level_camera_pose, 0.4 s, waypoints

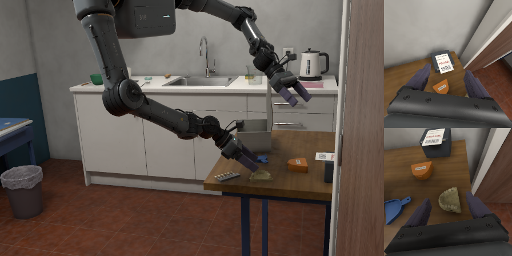R 197 511 1285, 76 64 -10, -13 0 -99, 84. L 378 304 1358, 52 64 -56, -73 0 -68, 81. Base. Camera 572, -1 28 96, 100 5 0
R549628571576564490487500401084 L594576589552564444427500432081 B500500500

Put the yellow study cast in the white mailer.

R555638571576564489485500401084 L594576590
